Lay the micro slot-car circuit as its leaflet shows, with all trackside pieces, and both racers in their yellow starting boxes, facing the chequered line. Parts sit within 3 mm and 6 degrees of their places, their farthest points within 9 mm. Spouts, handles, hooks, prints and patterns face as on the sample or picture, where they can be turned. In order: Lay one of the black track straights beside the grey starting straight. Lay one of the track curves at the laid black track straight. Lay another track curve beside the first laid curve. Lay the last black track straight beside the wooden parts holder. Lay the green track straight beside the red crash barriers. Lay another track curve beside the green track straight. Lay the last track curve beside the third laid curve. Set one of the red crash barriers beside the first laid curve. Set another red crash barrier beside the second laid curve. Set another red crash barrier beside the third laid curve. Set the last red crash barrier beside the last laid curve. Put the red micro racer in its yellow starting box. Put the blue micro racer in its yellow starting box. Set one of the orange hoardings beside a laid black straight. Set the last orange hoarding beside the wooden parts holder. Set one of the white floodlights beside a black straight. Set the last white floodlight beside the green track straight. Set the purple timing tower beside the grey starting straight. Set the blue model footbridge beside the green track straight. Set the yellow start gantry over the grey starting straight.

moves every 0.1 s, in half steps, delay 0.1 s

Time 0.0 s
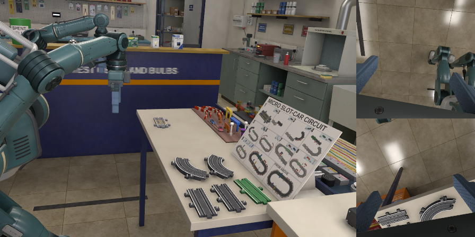C519 R453580504500600500487500599110e419540438 L418569603501600500513500401110e348539589

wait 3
R500502500e502490496 L500502500e496492505
Re505484494 Le495488506
Re506480492 Le492484507
Re505478494 Le491484509
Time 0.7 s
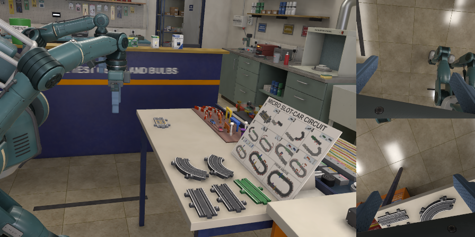C519 R452580504500600500487500599110e420538437 L418569603501600500513500401110e347537590

Re506474492 Le491480509
Re508472493 Le492478512
Re508468493 Le492474512
Re508466493 Le491472513
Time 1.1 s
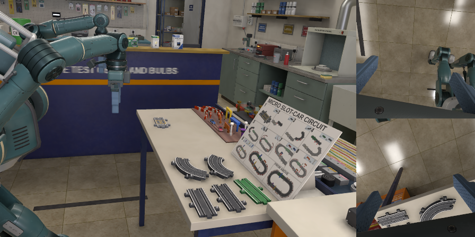C519 R453580504500600500487500599110e421532436 L418569603501600500513500401110e346532592

Re510466494 Le491472513
Re510466494 Le492472512
Re509466495 Le492472512
Re509466495 Le494472513
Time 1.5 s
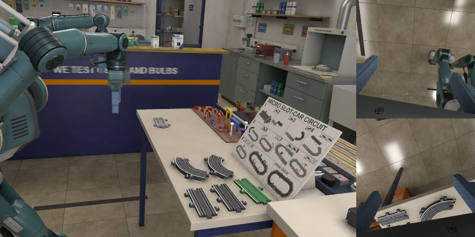C519 R453580504500600500487500599110e423524435 L418569603501600500513500401110e344526595

R498500499e511466496 L499500502e494470513
Re511466496 Le495470511
Re510468498 Le497470512
Re509468500 Le497470512
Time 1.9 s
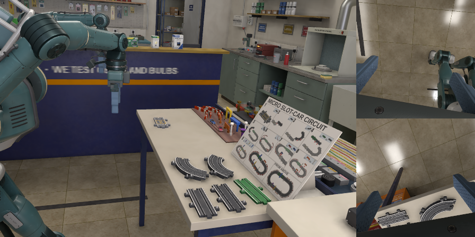C519 R452580504500600500487500599110e425517435 L418569603501600500513500401110e343520597

Re509468500 Le497470510
Re510470503 Le497472510
Re508474502 L500498500e498476508
R500498500e506478501 Le499480506
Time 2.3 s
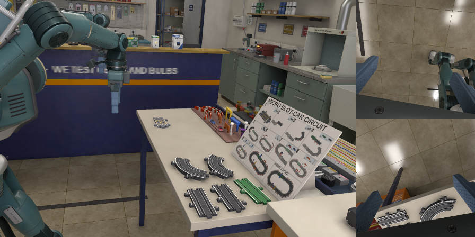C519 R453580504500600500487500599110e427511435 L418569603501600500513500401110e343514599

Re506482501 Le499484506
Re504486502 Le500486504
hold
Re502494501 Le499494502
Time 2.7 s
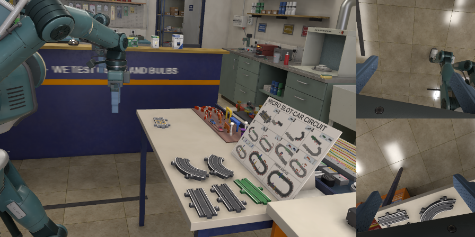C519 R453580504500600500488500599110e428508435 L418569603501600500513500401110e343511600

hold
hold
hold
hold
R494502479500502500500
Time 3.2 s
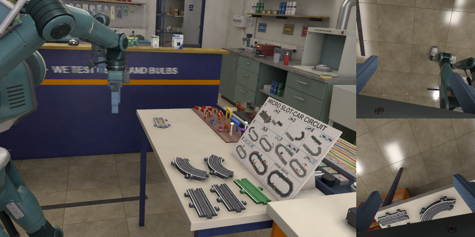C519 R453580504500600500488500599110e429508435 L418569603501600500513500401110e343511600

R490508453500504500500 L500498500
R484512423500514500500
R480516405500524500500e478478418
R477520397500530500500e471478414
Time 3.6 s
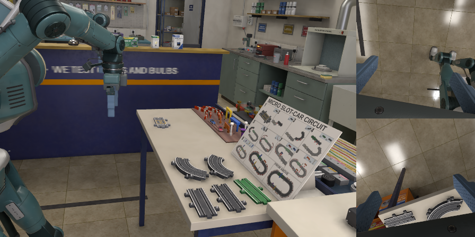C519 R450582493500600500495500600110e426505422 L418569603501600500513500401110e343511600

R476520395500532500500e467484413
R476520395499532502500e473500405
R476520395499532502500e484524392
R478520396499532502500e488548383
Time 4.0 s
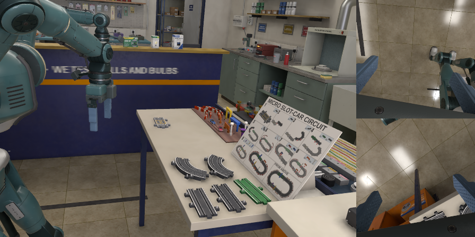C519 R445587471500600501518499598110e421505402 L418569603501600500513500401110e343511600

R478520396500532500500e484566378
R478520396498532499500e475578379
R478518396498532499500e462582386
R479520394497534501500e448588392
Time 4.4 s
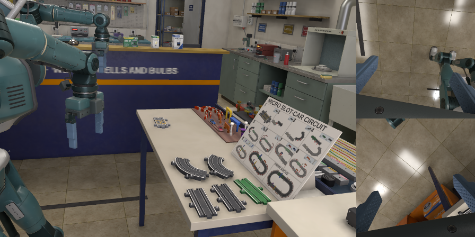C519 R440591448501600501540499592110e415520376 L418569603501600500513500401110e343511600

R478520396499534502500e437596402
R479520394497532501500e424600409
R479518394498532499500
R479520394498532499500
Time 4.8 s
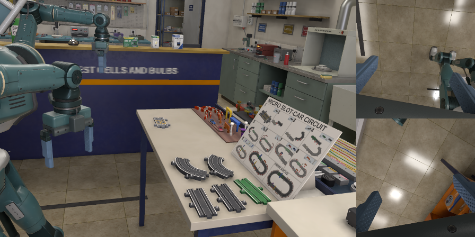C519 R435596426500600501561499579110e399541357 L418569603501600500513500401110e342511600

R477520393497532501500
R477520393497532501500
R479518394497534501500e404594486
R479520394499534502500e403574497
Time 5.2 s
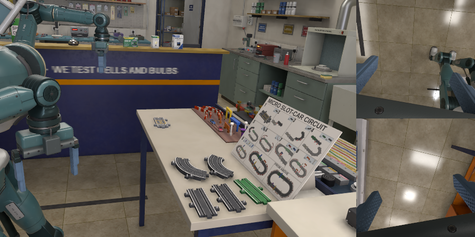C519 R430600404501600501578499563110e378564350 L418569603501600500513500401110e343511600

R478520391499532502500e404548504
R478520391497532501500e407528508
R478518391497532501500e415502510
R479520392497532501500e424484510
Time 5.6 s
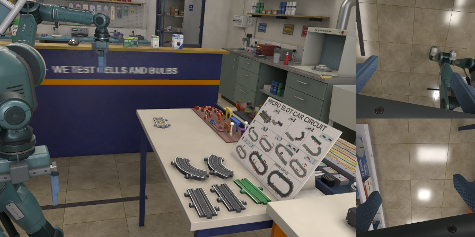C519 R425604382500600501591499542110e358571351 L418569603501600500513500401110e343511600

R479520392497532501500e433472509
R479518392498532499500e446474511
R477518393498532499500e456488512
R477520393500532500500e471500510
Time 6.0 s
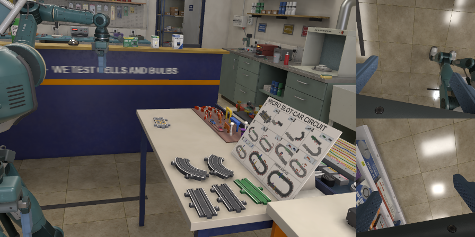C519 R421609360500600500598500519110e346567354 L418569603501600500513500401110e343511600

R478526396500532500500e483504507
R481542406498532499500e491504505
R482560418497532501500e495500502
R489574446499526502500e497504501
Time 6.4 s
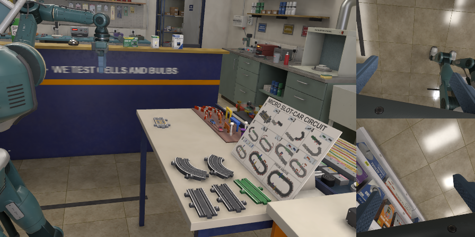C519 R416616339500600500600500496110e343568355 L418569603501600500513500401110e343511600

R495578469500520500500e502510501
R499564488498512499500
R499544497
R500520500
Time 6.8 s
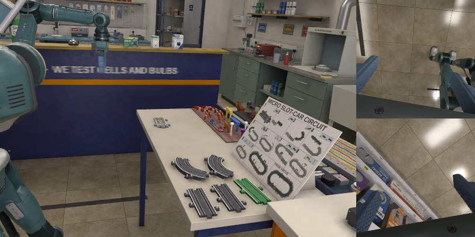C519 R415630333500600500598500483110e343569355 L418569603501600500513500401110e343511600

R502506501
hold
hold
hold
B502502501
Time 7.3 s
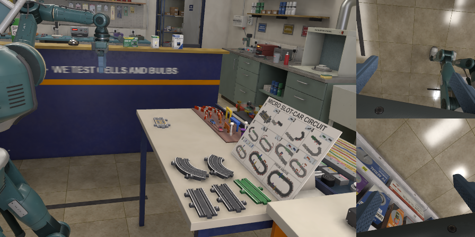C519 R415632333500600500599500483110e344569355 L418569603501600500513500401110e343511600

B505505504
B510509507
B514514509
B518518511
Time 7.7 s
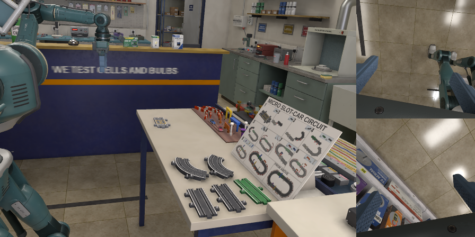C519 R421632338500600500599500484110e349569359 L419569608501600500515500401110e344511604

B521521514
B524524516
B527527518
B530530520
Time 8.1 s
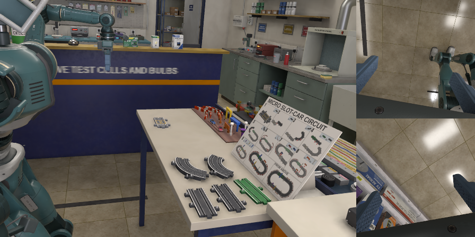C519 R435632352500600500599500489110e363569370 L421569622501600500519500402110e347511615

B533533522
B535535524
B537537525
B538538526
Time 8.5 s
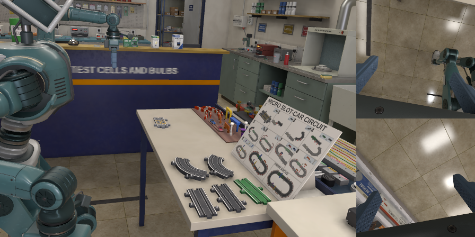C519 R457632375500600500600500496110e383569387 L424569643501600500526500403110e350511631

B539540527
B540541527
B541541527
B540540527
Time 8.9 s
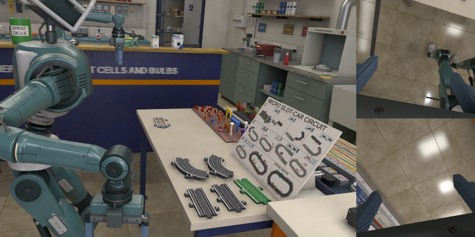C519 R479632403500600499600500504110e405569410 L425569668501600500534500406110e352511650

B539540527
B539539527
B538538526
B536537524
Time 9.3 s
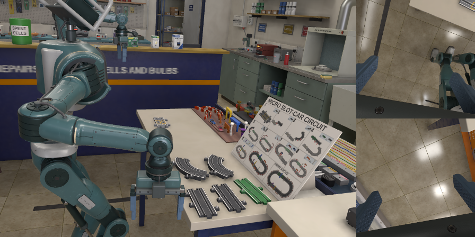C519 R499632432500600499599500512110e425569433 L425569692501600500541500409110e353511668

B534535523
B532532521
B529529520
B526526518
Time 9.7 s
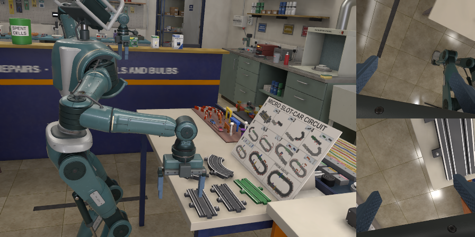C519 R514632457500600499598500518110e439569453 L423569712501600500547500412110e353511683

B523523516
B520519513
B516515510
B512512508
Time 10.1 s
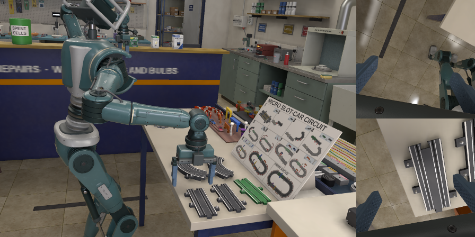C519 R522632474500600499598500522110e448569466 L421569724501600500550500414110e352511693

B508508506
B504504503
hold
hold
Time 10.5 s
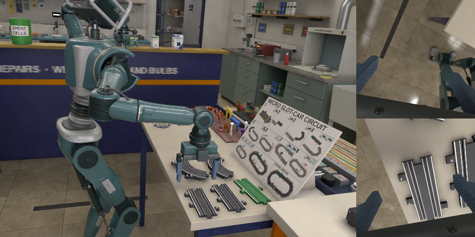C519 R524632478500600499597500523110e450569470 L420569728501600500551500414110e352511695

hold
hold
R501500502500500500475
R504506507
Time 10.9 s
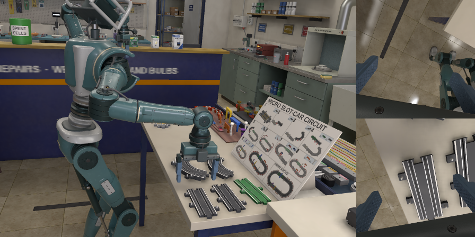C519 R524632478500600500597500523107e450569470 L420569727501600500551500414110e352511695

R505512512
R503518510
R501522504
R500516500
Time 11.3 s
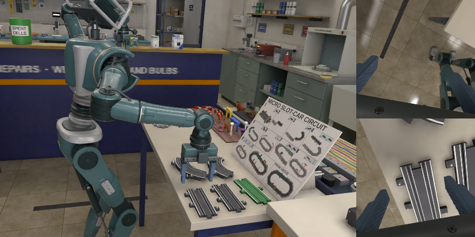C519 R525635479500600499597500523085e451569470 L420569727501600500551500414110e352511695

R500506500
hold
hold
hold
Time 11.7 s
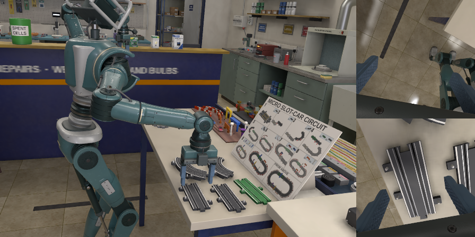C519 R525636479500600499597500523085e451568470 L420569727501600500551500414110e352511695

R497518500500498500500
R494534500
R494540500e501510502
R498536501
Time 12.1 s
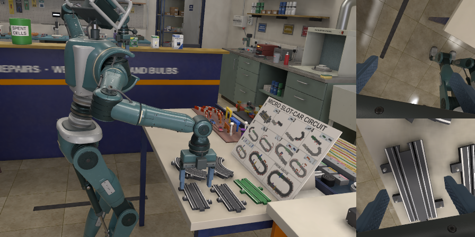C519 R524642479500600499597500524085e452569470 L420569727501600500551500414110e352511695

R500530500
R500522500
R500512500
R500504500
